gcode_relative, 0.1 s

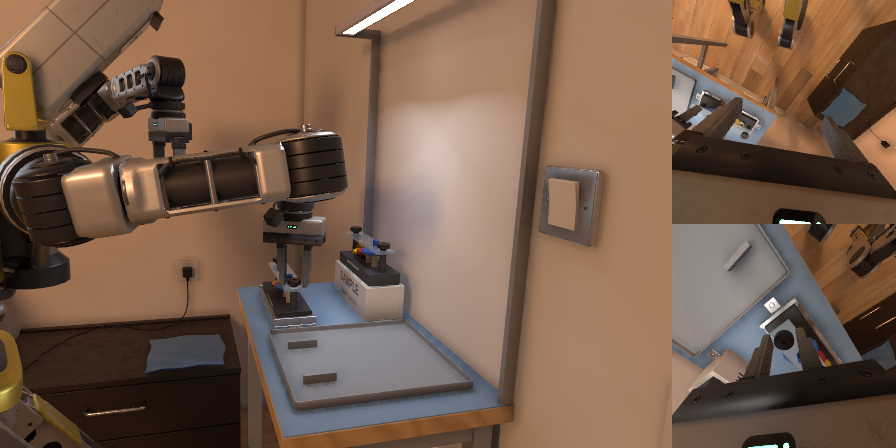R 442 -114 889, 0 0 -100, -70 71 0, 33. L 292 137 1063, 0 0 -100, 0 100 0, 110. Base. Camera -40 -886 1168, 59 79 -18, 80 -59 3

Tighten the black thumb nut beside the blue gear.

T1 G91 G1 X0.0 Y0.0 Z0.0 A0.0 B0.0 C0.2 S0.0
